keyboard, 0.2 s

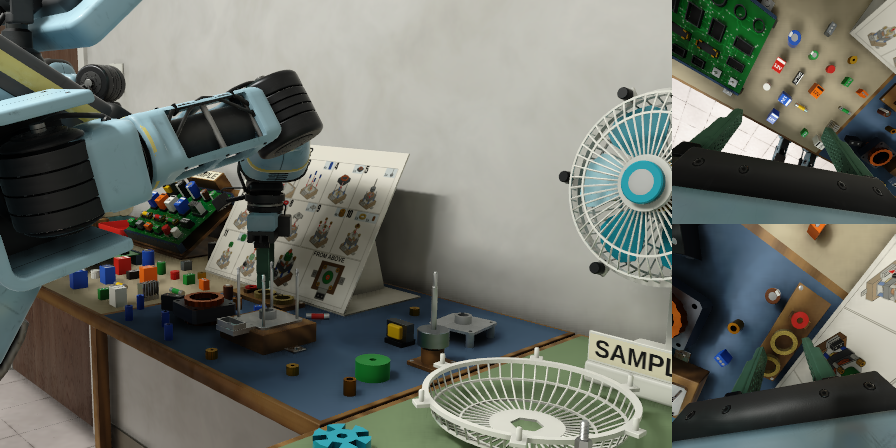R -121 329 1352, 0 100 0, 6 0 100, 50. L -436 200 1470, 0 100 0, 88 0 -48, 110. Base. Camera 371, 0 17 99, 100 -1 0

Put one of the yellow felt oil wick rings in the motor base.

R> f13
